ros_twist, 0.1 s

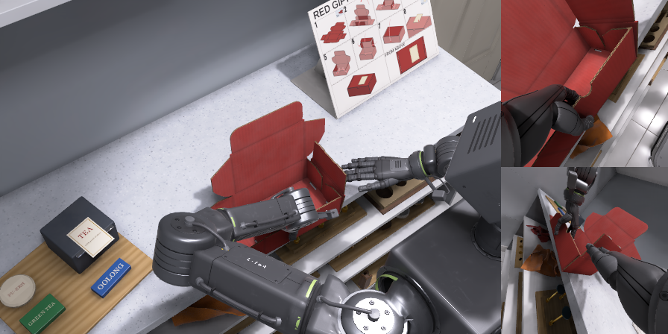R 379 -164 911, 21 22 -95, 66 69 30, 24, tips 46 87 62, 22 120 81, 3 127 88, -15 122 82, -34 103 72. L 411 55 874, -23 7 -97, -92 31 24, 30, tips 18 -37 102, 17 -80 106, 3 -81 105, -10 -81 102, -23 -80 90. Base. Camera -92 536 2021, 49 -36 -79, -59 -81 1

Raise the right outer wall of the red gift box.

right_twist: {linear: {x: 0.005, y: -0.088, z: -0.007}, angular: {x: 0.29, y: -0.28, z: 0.24}}
right_gripper: {position: 0.025}
right_thumb: {thumb_x: 0.000, thumb_y: 0.000, thumb_z: 0.000}
right_index: {index_x: 0.003, index_y: 0.015, index_z: -0.017}
right_middle: {middle_x: 0.000, middle_y: 0.000, middle_z: 0.000}
right_ring: {ring_x: 0.000, ring_y: 0.000, ring_z: 0.000}
right_little: {little_x: 0.000, little_y: 0.000, little_z: 0.000}
left_twist: {linear: {x: 0.000, y: 0.000, z: 0.000}, angular: {x: 0.00, y: 0.00, z: 0.00}}
left_gripper: {position: 0.028}
left_thumb: {thumb_x: 0.000, thumb_y: 0.000, thumb_z: 0.000}
left_index: {index_x: 0.000, index_y: 0.000, index_z: 0.000}
left_middle: {middle_x: 0.000, middle_y: 0.000, middle_z: 0.000}
left_ring: {ring_x: 0.000, ring_y: 0.000, ring_z: 0.000}
left_little: {little_x: 0.000, little_y: 0.000, little_z: 0.000}
cmd_vel: {linear: {x: 0.000, y: 0.000}, angular: {z: 0.00}}
